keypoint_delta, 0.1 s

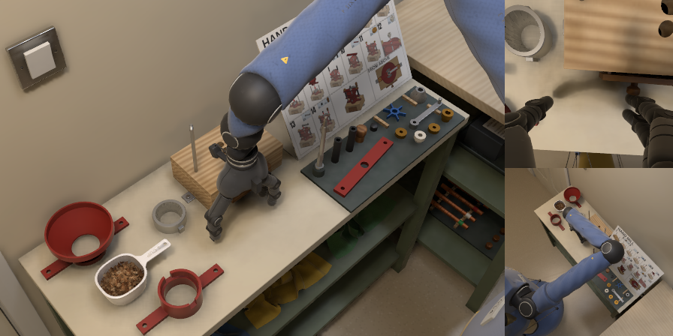R -18 1055 735, -1 100 0, 74 0 67, 124, tips 0 -74 177, 15 73 178, -15 72 178. Base. Camera 1095, 0 78 63, 100 0 0

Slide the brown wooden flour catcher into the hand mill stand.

R498500503496500497503500504t500500500i500500500m500500500 B500500500
